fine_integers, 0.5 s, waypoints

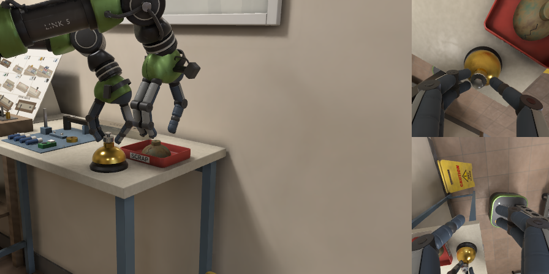R 456 -372 1036, -7 0 -100, -99 -14 7, 50, tips 0 -34 145, 12 33 146, -12 33 147. L 496 -119 962, -7 9 -99, 58 -81 -11, 29, tips 0 24 146, 12 -23 146, -12 -23 147. Base. Camera 12 -927 1196, 70 68 -24, 70 -71 4
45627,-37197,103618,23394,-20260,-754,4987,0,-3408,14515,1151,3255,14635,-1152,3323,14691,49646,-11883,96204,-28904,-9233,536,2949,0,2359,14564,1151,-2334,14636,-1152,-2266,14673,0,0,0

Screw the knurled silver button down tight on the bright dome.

45622,-37190,103617,23395,-20261,-756,4993,0,-3436,14518,1152,3266,14628,-1151,3334,14684,49656,-11738,96228,-29747,-6068,388,457,0,1936,14479,1151,-1553,14636,-1151,-1312,14678,12,-10,-5
